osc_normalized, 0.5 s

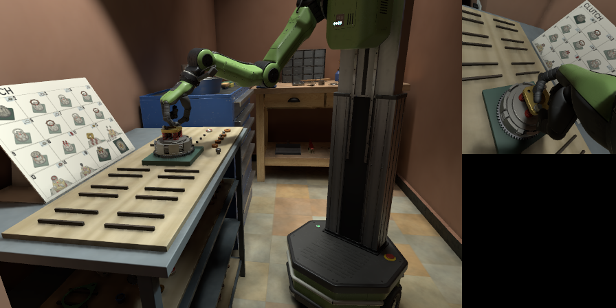R 691 -225 931, 0 0 -100, 98 -19 0, 0, tips 9 35 106, 26 54 107, 6 45 70, -10 42 62. Base. Camera 1144 553 1121, -62 -72 -31, -75 66 -5

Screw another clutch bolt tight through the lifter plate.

[0.000, 0.000, 0.000, 0.000, 0.000, 0.000, 1.00, 0.039, 0.026, -0.013, -0.022, -0.032, -0.018, 0.000, 0.000, 0.000, 0.000, 0.000, 0.000, 0.000, 0.000, 0.000]
